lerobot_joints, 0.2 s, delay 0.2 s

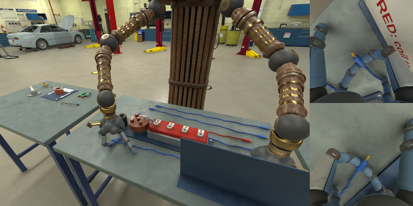R joints 31 67 -108 62 77 -64 -131, 771 -224 0, 0 0 -100, -98 20 0, 13, tips 0 -17 161, 139 0 164, 0 16 161, -139 0 164. L joints 52 56 -86 62 57 -78 -159, 744 469 18, 0 1 -100, 99 17 0, 12, tips 0 15 162, 118 0 177, 0 -16 162, -115 0 177. Torso joints 534. Base. Camera 1211 215 592, -79 -34 -51, -39 92 -2
{"right_j1.pos": 31.0, "right_j2.pos": 67.0, "right_j3.pos": -108.2, "right_j4.pos": 61.6, "right_j5.pos": 76.6, "right_j6.pos": -63.6, "right_j7.pos": -130.9, "right_grip.pos": 7, "right_thumb_x.pos": 0.0, "right_thumb_y.pos": -16.5, "right_thumb_z.pos": 161.2, "right_index_x.pos": 139.0, "right_index_y.pos": 0.1, "right_index_z.pos": 163.7, "right_middle_x.pos": 0.0, "right_middle_y.pos": 16.2, "right_middle_z.pos": 160.8, "right_ring_x.pos": -138.6, "right_ring_y.pos": 0.0, "right_ring_z.pos": 164.0, "left_j1.pos": 52.2, "left_j2.pos": 55.8, "left_j3.pos": -85.5, "left_j4.pos": 61.7, "left_j5.pos": 56.5, "left_j6.pos": -77.7, "left_j7.pos": -158.6, "left_grip.pos": 6, "left_thumb_x.pos": 0.0, "left_thumb_y.pos": 15.5, "left_thumb_z.pos": 161.9, "left_index_x.pos": 117.7, "left_index_y.pos": 0.0, "left_index_z.pos": 176.7, "left_middle_x.pos": 0.0, "left_middle_y.pos": -16.2, "left_middle_z.pos": 161.9, "left_ring_x.pos": -115.3, "left_ring_y.pos": 0.0, "left_ring_z.pos": 176.6, "t1.pos": 534.3, "forward.pos": 0.0, "left.pos": 0.0, "turn_left.pos": 0.0}

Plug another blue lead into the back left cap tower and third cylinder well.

{"right_j1.pos": 31.2, "right_j2.pos": 68.1, "right_j3.pos": -109.2, "right_j4.pos": 62.7, "right_j5.pos": 77.6, "right_j6.pos": -63.3, "right_j7.pos": -129.4, "right_grip.pos": 0, "right_thumb_x.pos": 0.0, "right_thumb_y.pos": -12.5, "right_thumb_z.pos": 159.2, "right_index_x.pos": 129.7, "right_index_y.pos": 0.1, "right_index_z.pos": 170.7, "right_middle_x.pos": 0.1, "right_middle_y.pos": 10.6, "right_middle_z.pos": 158.1, "right_ring_x.pos": -129.5, "right_ring_y.pos": 0.0, "right_ring_z.pos": 170.4, "left_j1.pos": 52.3, "left_j2.pos": 55.8, "left_j3.pos": -85.0, "left_j4.pos": 61.9, "left_j5.pos": 56.3, "left_j6.pos": -78.3, "left_j7.pos": -156.1, "left_grip.pos": 0, "left_thumb_x.pos": 0.0, "left_thumb_y.pos": 10.5, "left_thumb_z.pos": 158.9, "left_index_x.pos": 118.0, "left_index_y.pos": 0.0, "left_index_z.pos": 176.5, "left_middle_x.pos": 0.0, "left_middle_y.pos": -8.2, "left_middle_z.pos": 156.9, "left_ring_x.pos": -115.2, "left_ring_y.pos": 0.0, "left_ring_z.pos": 176.6, "t1.pos": 532.5, "forward.pos": 0.1, "left.pos": 0.0, "turn_left.pos": 0.0}
